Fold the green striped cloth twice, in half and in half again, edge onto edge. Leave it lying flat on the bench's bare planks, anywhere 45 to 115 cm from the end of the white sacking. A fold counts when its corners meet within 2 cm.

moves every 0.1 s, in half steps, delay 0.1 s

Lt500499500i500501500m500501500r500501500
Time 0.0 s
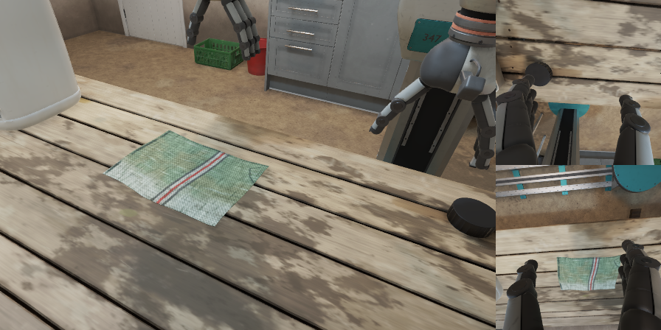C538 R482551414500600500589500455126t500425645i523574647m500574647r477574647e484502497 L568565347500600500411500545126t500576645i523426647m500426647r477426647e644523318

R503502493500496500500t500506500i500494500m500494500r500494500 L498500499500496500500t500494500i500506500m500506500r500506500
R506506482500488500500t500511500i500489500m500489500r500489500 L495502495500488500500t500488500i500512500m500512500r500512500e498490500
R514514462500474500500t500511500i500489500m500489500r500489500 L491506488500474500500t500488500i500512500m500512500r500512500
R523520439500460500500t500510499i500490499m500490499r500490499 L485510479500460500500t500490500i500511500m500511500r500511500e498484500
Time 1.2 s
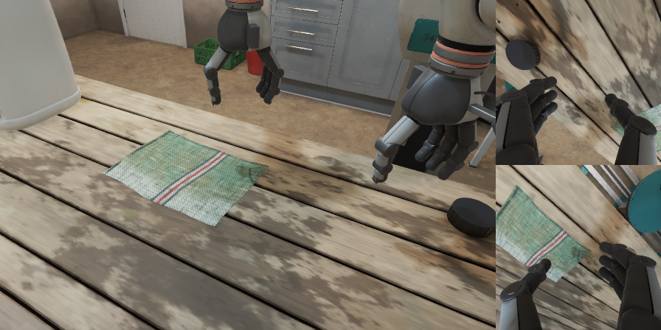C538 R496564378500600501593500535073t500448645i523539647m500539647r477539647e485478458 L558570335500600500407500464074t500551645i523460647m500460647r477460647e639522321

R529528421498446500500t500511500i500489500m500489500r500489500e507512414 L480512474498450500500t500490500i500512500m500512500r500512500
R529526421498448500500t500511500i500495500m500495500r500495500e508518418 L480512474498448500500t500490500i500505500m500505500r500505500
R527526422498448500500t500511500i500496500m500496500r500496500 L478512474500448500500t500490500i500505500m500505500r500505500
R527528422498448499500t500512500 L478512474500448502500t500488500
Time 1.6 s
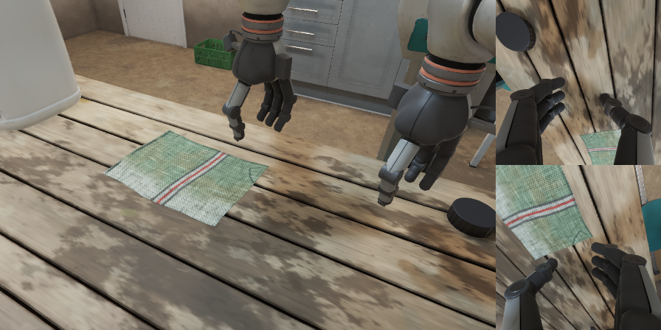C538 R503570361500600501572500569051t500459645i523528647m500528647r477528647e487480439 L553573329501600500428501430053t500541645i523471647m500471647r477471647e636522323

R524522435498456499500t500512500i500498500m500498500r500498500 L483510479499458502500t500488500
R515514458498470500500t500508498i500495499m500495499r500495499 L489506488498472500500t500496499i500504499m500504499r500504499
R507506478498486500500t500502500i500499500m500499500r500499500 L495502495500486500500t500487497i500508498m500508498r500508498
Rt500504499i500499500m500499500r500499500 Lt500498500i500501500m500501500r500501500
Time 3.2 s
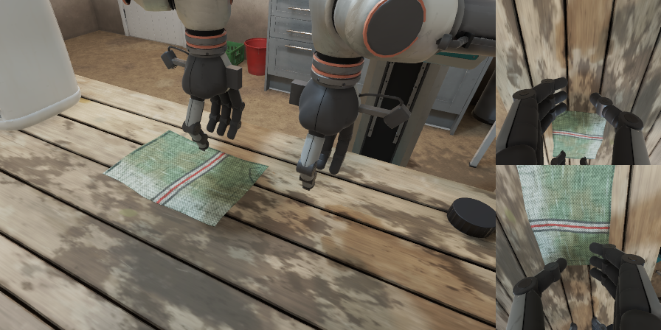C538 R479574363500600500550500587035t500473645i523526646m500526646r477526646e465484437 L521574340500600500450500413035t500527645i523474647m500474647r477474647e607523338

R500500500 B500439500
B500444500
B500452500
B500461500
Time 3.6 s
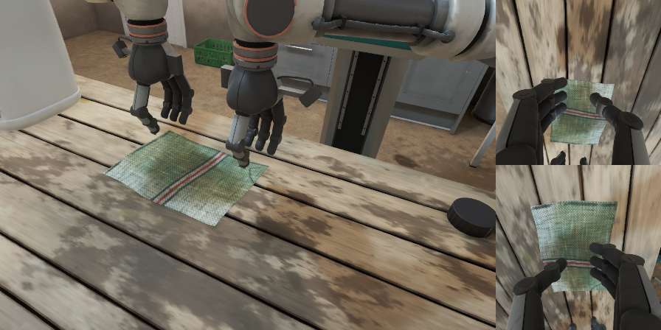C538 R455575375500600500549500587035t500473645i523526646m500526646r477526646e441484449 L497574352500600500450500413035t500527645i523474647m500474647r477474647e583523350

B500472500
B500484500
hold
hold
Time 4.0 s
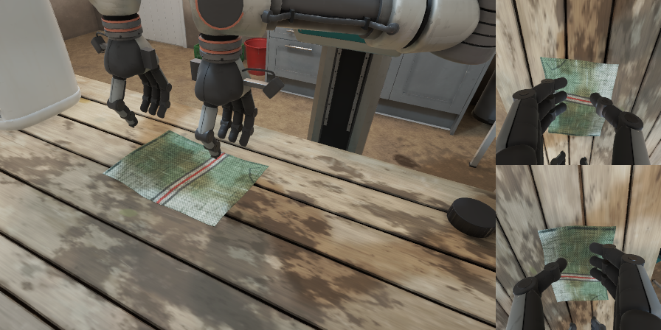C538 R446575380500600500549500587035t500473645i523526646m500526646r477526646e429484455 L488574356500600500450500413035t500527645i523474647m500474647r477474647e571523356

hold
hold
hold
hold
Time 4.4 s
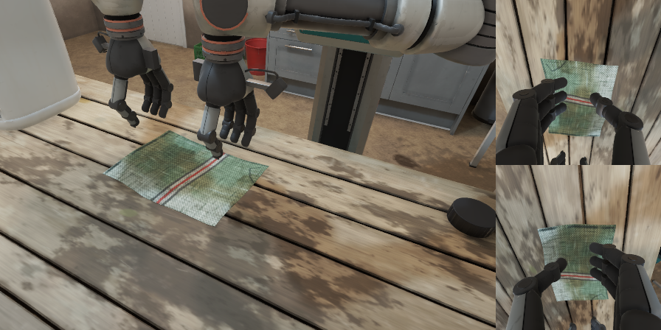C538 R447575380500600500549500587035t500473645i523526646m500526646r477526646e430484455 L488574356500600500450500413035t500527645i523474647m500474647r477474647e571523356

hold
R501540498 L500540498
R499580496 L498580499
R499590496500502500500 L495590497
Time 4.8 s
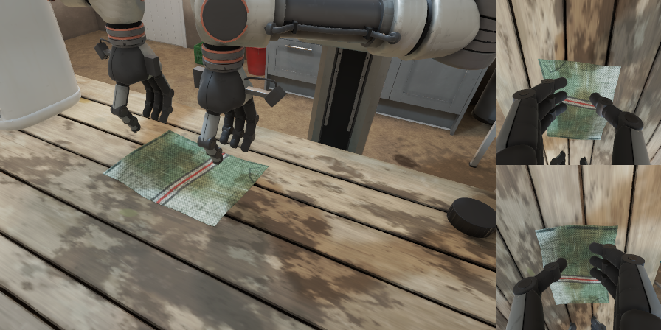C538 R447580380500600500549500587035t500473645i523526646m500526646r477526646e430485453 L488580356500600500450500413035t500527645i523474647m500474647r477474647e571525356

R500576498 L498576499
R502548501 L500548502
R500524502 L500524502
R500512500 L500514500
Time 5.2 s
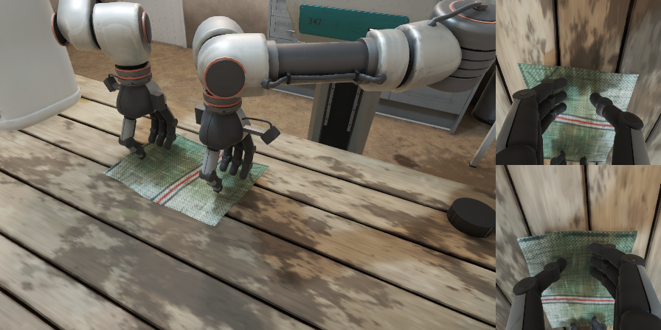C538 R447594379500600500550500587035t500473645i523526646m500526646r477526646e430493448 L488594356500600500450500413035t500527645i523474647m500474647r477474647e571533358

R500510500 L500510500
R500506500
hold
R500500500 L500500500
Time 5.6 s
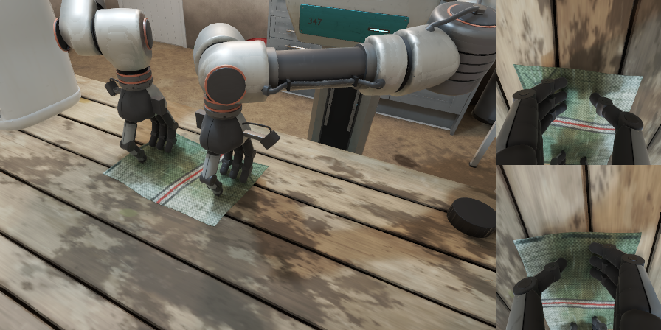C538 R446596379500600500550500587035t500473645i523526646m500526646r477526646e430494448 L488596356500600500450500413035t500527645i523474647m500474647r477474647e571534358

hold
hold
R500502500 L500502500
R500506500 L500506500
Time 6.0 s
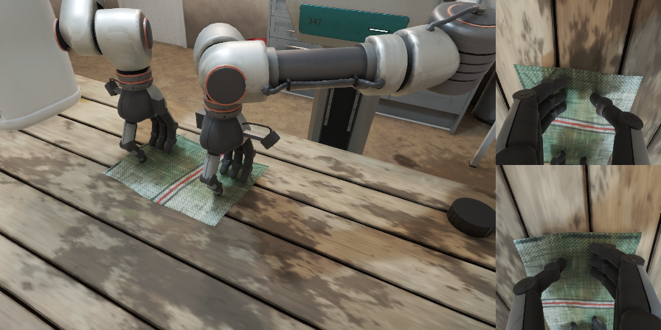C538 R446596379500600500550500587035t500473645i523526646m500526646r477526646e430494448 L488596356500600500450500413036t500527645i523474647m500474647r477474647e571534358

hold
hold
Rt500504500i500496500m500496500r500496500 Lt500495500i500505500m500505500r500505500
hold
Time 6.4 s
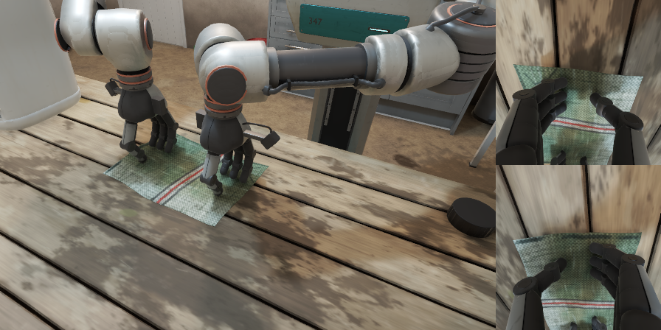C538 R447596379500600500550500587035t500473645i523525646m500525646r477526646e430494447 L488596356500600500450500413035t500527645i523474647m500474647r477474647e571534358

Rr500496500 Lm500505500r500505500
Rt500504500i500496500m500496500r500496500 Lt500495500i500505500m500505500r500505500
Rt500504500r500496500 Lt500495500i500505500m500505500r500505500
Ri500496500m500496500r500495500 Lt500495500i500505500m500505500r500505500
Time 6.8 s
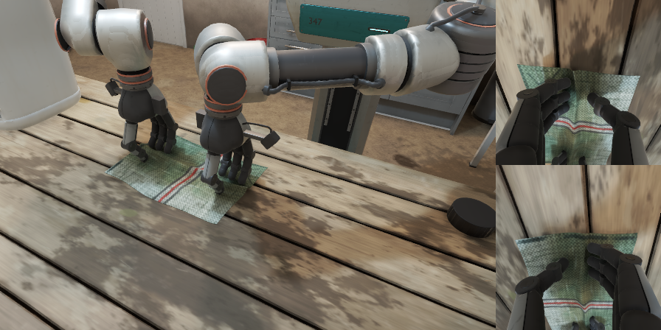C538 R447596379500600500550500587027t500477644i523522646m500521646r477523647e430494448 L488596356500600500450500413025t500522645i523480646m500480647r477480647e571534358

Rt500504500i500496500 Lt500495500i500505500m500505500r500505500
Rt500504501m500496501r500495500 Lt500495500i500505500m500505500r500505500
Ri500496501m500496501r500499500 Lt500495500i500505500m500505500r500505500
Rt500504500i500496500m500496500 Lt500495500i500505500m500505500r500505500
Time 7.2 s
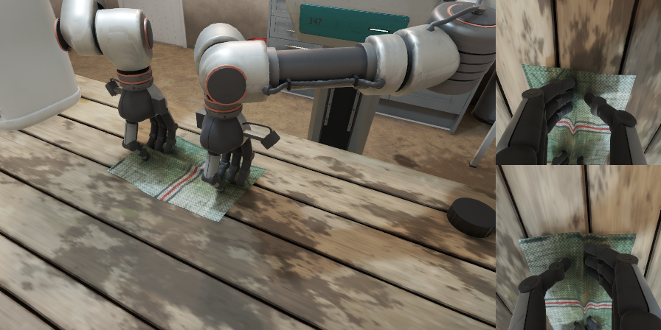C538 R447596379500600500549500587020t500480645i523518646m500518647r477522647e430494448 L488596356500600500450500413014t500517645i523486646m500486647r477486647e571534358

Rt500505500i500496500m500494500 Lt500495500i500505500m500505500r500505500
Rt500505500i500495500 Lt500495500i500505500m500505500r500505500
Rt500505500i500495500m500499500 Lt500495500i500505500m500505500r500505500
Rt500505500i500495500 Lt500495500i500505500m500505500r500505500
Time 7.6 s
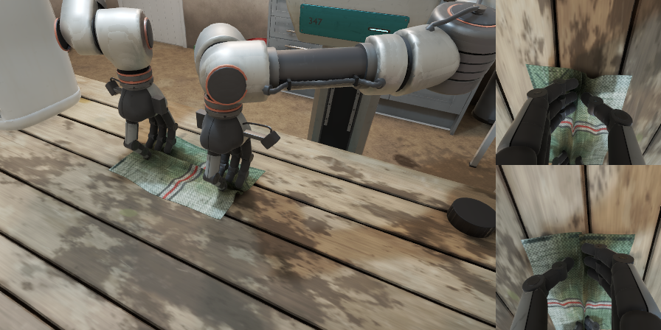C538 R447596379500600500549500587014t500485645i523513647m500517647r477521647e430494448 L488596356500600500450500413004t500512645i523491646m500491647r477491647e571534358

Rt500505500i500495500 Lt500495500i500505500m500505500r500505500
Rt500505500i500495500 Lt500495500i500505500m500505500r500505500
Rt500505500i500495500 Lt500499500i500505500m500504500r500506500
Rt500505500i500494500 Lt500496498i500501499m500503498r500502499
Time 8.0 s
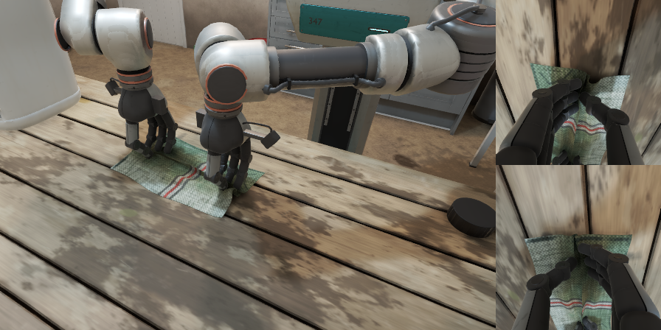C538 R447596379500600500549500587010t500490645i523508647m500517647r477522647e430494448 L488596356500600500450500413000t500511646i523496647m500493648r477496647e571534358

Rt500505500i500494500 Lt500492497i500502499m500506498r500503499
Rt500505500i500494500 Lt500490496i500502498m500507497r500503498
Rt500505500
Rt500503498i500498499m500497499r500497499 Li500502499
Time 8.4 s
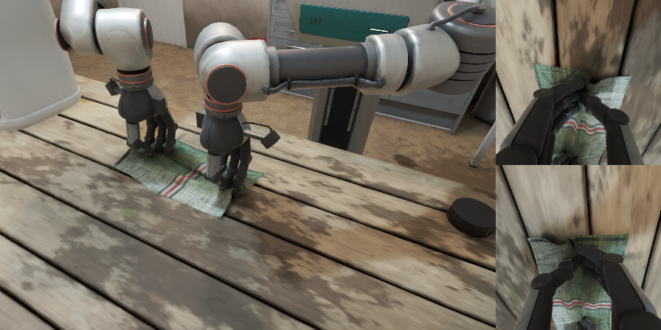C538 R447596379500600500550500587004t500495645i523503647m500516647r477521647e430494447 L488596356500600500450500413000t500510646i523498646m500493647r477498646e571534358

Rt500506497i500496498m500495499r500495499
Rt500506497m500494499r500495499
hold
hold
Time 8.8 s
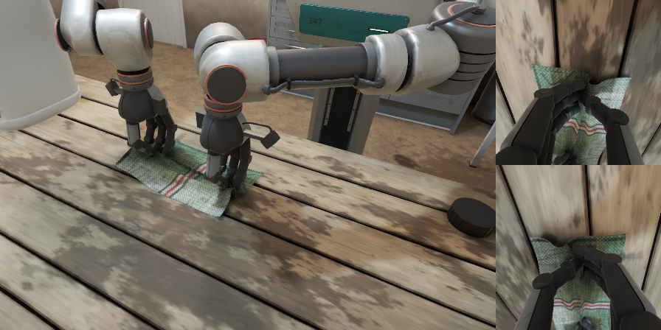C538 R447596379500600500550500587000t500497644i523500646m500514646r477516646e430494447 L488596356500600500450500413000t500510646i523500645m500493647r477498646e571534358

R498500500 L500502498
R498492500 L500494498
R498482500r500499500 L500482500
R500472500 L502472500
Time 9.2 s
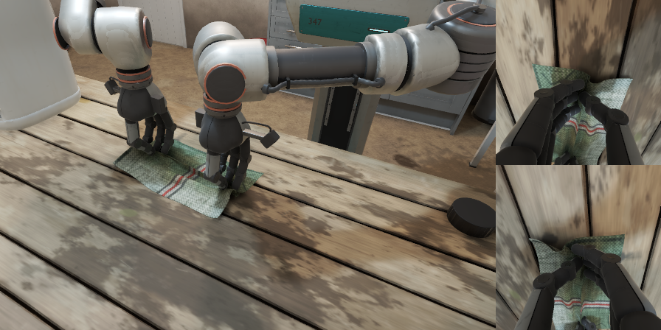C538 R446595379500600500550500587000t500498644i523499645m500515647r477515646e430493448 L488595356500600500450500413000t500510645i523500645m500492648r477499646e571534358

R500476500i500499500 L502474500
R500488500
Rt500504498
hold
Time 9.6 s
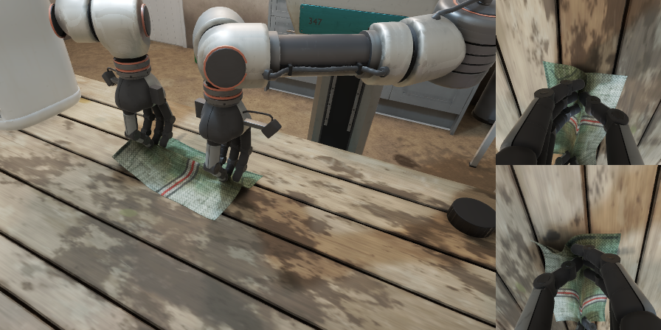C538 R446591379500600500550500587000t500499644i523498645m500515647r477515646e430491449 L488591356500600500450500413000t500510646i523500645m500492648r477499646e571532357

hold
hold
R500504500 L500506500t500494497i500498501m500505498r500499500
R500510500 L500510500t500503499i500488502m500496499r500490501
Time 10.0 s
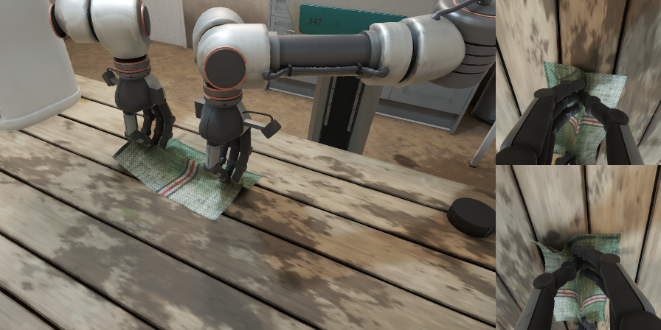C538 R446591379500600500550500587000t500499644i523498645m500515647r477515646e430491449 L488591356500600500450500413000t500510646i523500645m500492648r477499646e571532357

R500512500 L500512498t500514499i500483501m500485499r500484500
R500510500 L498514499t500518500i500478501m500484499r500479500
R500510500 L498512499i500482500m500484499r500482500
R500510500 L497510497m500491500
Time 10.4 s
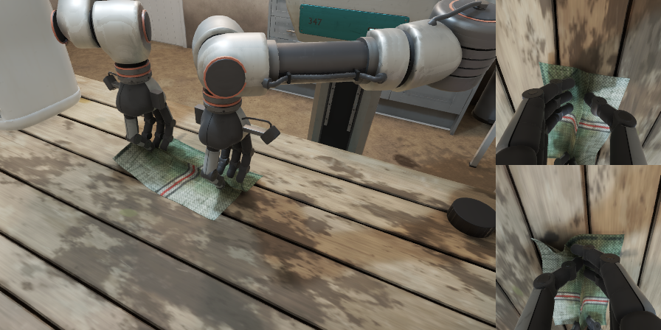C538 R446593379500600500550500587000t500499644i523498645m500515647r477515646e430492449 L488594356500600500450500413023t500521645i523482646m500480647r477483646e571533358

R500508498 L496506493
L496504493
R500502500 L497500495
R500502502 L497500495
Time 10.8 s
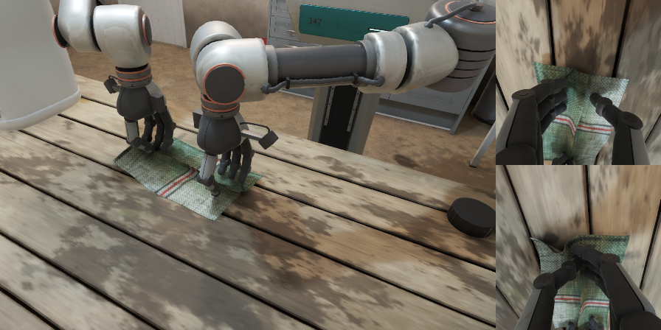C538 R446595379500600500550500587000t500499644i523498645m500515647r477515646e430493448 L487595354500600500450500413036t500527645i523474646m500474647r477474646e570533358

hold
R500502500 L499500496
L500500498
hold
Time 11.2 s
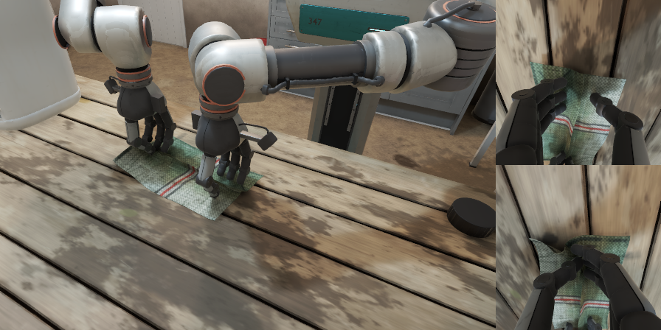C538 R446595379500600500550500587000t500499644i523498645m500515647r477515646e430493448 L487595353500600500450500413036t500528645i523474646m500474647r477474646e569533359

hold
L500508500t500505500i500495500m500495500r500495500
L500516500t500511500i500489500m500489500r500489500
L500514502t500516500i500484500m500484500r500484500
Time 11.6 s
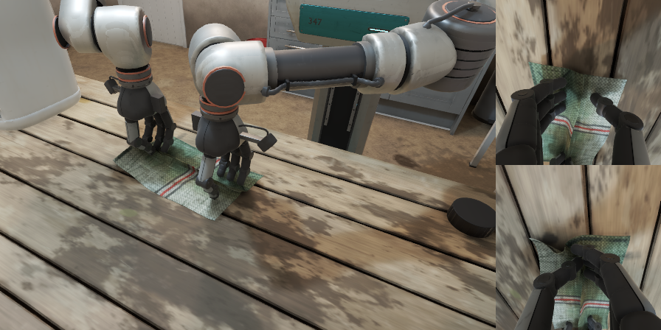C538 R446595379500600500550500587000t500499644i523498645m500515647r477515646e430493448 L486596353500600500450500413039t500529645i523472646m500472647r477472647e569534359

Lt500522500i500483500m500480500r500481500
L502508501t500521499i500484500m500481500r500482500
Lt500518498i500487500m500483499r500486499
L503508503i500494500m500489500r500491500
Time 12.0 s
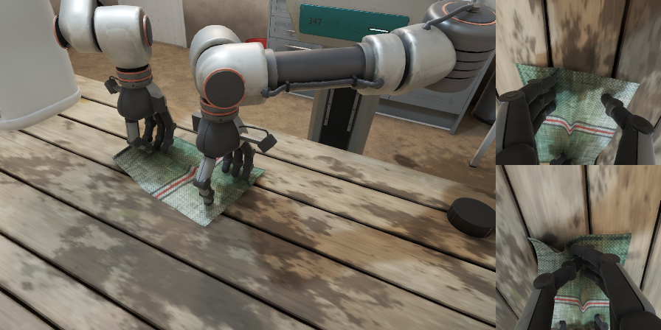C538 R446595379500600500550500587000t500499644i523498645m500515647r477515646e430493448 L487596354500600500450500413075t500548645i523455646m500455646r477454647e569534359

Lt500501500i500497500m500493500
L503506503498500500500t500495501
Lm500499500r500501500
L502506501i500500501m500501500
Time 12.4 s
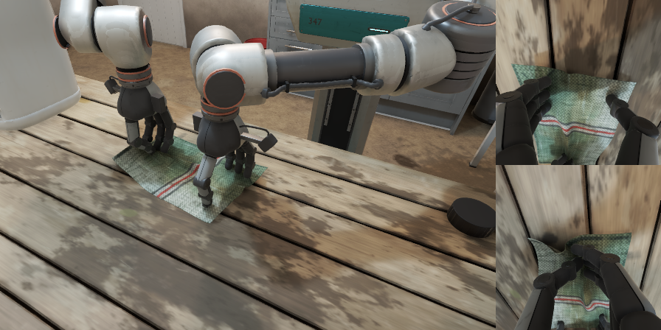C538 R446595379500600500550500587000t500499644i523498645m500515647r477515646e430493448 L487596354500600501450501413087t500552644i523451646m500448646r477449646e570534359

L502508501t500493501i500504501m500503501r500503501
L503508503t500485500i500509501m500508501r500508501
Lt500476498i500513500m500513501r500513501
L502508501t500477497i500513500m500512500r500512500
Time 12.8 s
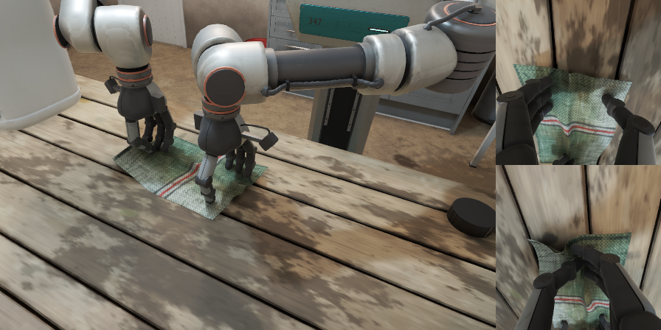C538 R447595379500600500550500587000t500499644i523498645m500515647r477515646e430493448 L487596355500600500450500413075t500544645i523454647m500451647r477452647e570534358

L502506500t500482497i500513499m500513499r500513499
L501496498i500512499m500512499r500512499
L501486498t500496500i500510499m500510499r500510499
L500484500t500499501i500507500m500507500r500507500
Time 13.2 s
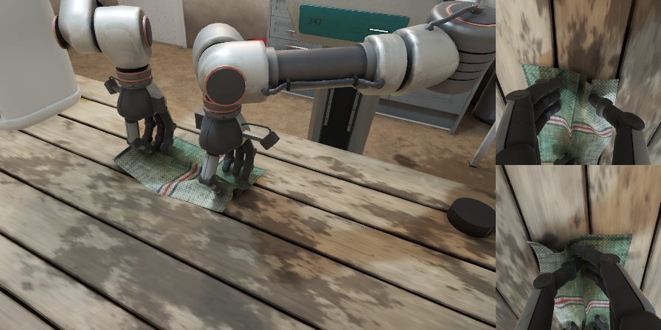C538 R446595379500600500550500587000t500499644i523498645m500515647r477515646e430493448 L488595355500600500450500413041t500524642i523469646m500466646r477466646e570534358

Lt500514503i500494501m500497501r500496501
Lt500520502i500486501m500489501r500489501
Lt500523501i500481500m500484500r500483500
Li500486500r500487500
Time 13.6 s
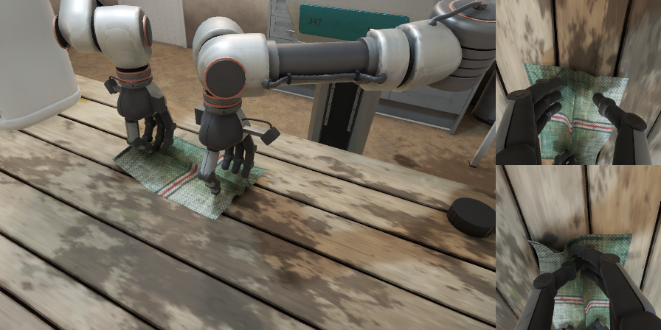C538 R446595379500600500550500587000t500499644i523498645m500515647r477515646e430493448 L488594355500600500450500413055t500535645i523464647m500463647r477463647e571533358

Lt500510500
Lm500497500
Lt500496500i500503500m500504500r500503500
Lt500489500i500510500m500510500r500509500
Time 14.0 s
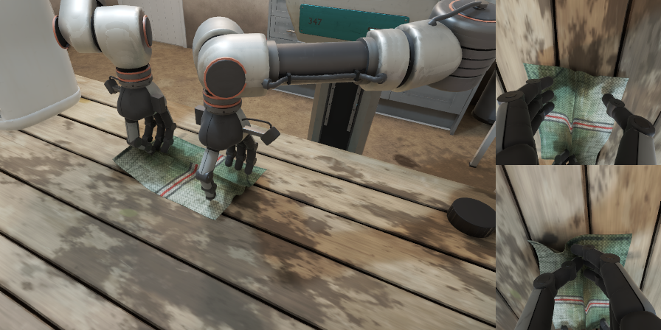C538 R446595379500600500550500587000t500499644i523498645m500515647r477515646e430493448 L488594355500600500450500413077t500548645i523454647m500454646r477453647e571533358

Lt500488500i500512500m500512500r500512500
Lt500488500i500512500m500512500r500512500
Lt500489500i500512500m500512500r500512500
Lt500488500i500512500m500512500r500512500
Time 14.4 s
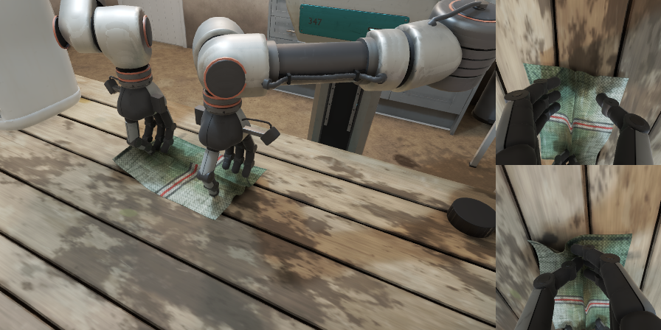C538 R446595379500600500550500587000t500499644i523498645m500515647r477515646e430493448 L488594355500600500450500413053t500536645i523466647m500466646r477465647e571533358

Lt500488500i500512500m500511500r500512500
Lt500492498i500504499m500504499r500504499
Lt500498500i500502500m500501500r500502500
Lt500498499i500502499m500501500r500502499
